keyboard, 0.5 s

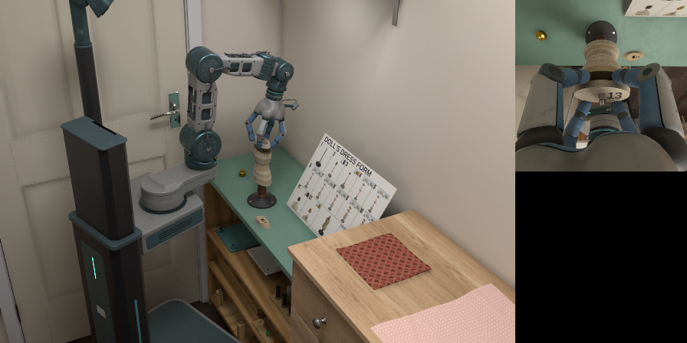R 23 1048 2017, -22 97 -11, -30 -18 -94, 56, tips 0 -36 157, 37 0 157, 0 39 157, -38 0 157. Base. Camera 1300, 0 50 86, 100 0 0

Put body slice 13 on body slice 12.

> f15 x14
